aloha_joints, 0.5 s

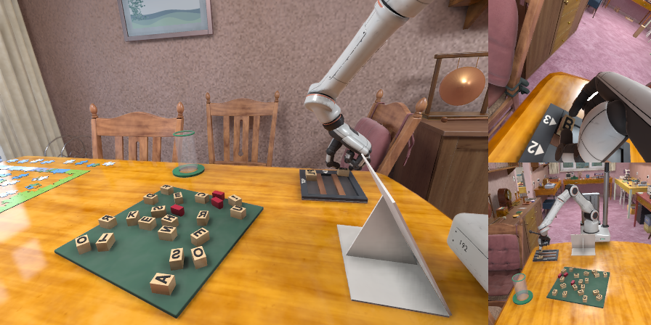R joints 49 35 101 -55 73 133, 315 -495 37, 11 -19 -97, -99 -6 -10, 16, tips 25 40 155, 24 91 157, 9 64 89, -14 61 79, -31 60 72. Torso joints 578. Base. Camera 471 361 376, 23 -91 -35, -97 -23 -4
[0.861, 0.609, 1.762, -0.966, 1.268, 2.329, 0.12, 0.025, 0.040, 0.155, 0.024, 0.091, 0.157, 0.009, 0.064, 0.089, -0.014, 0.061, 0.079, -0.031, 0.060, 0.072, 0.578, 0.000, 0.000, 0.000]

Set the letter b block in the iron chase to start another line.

[0.850, 0.648, 1.734, -1.000, 1.307, 2.342, 0.01, 0.026, 0.056, 0.149, 0.027, 0.075, 0.150, 0.009, 0.064, 0.089, -0.014, 0.061, 0.079, -0.030, 0.059, 0.073, 0.578, 0.000, 0.000, 0.000]
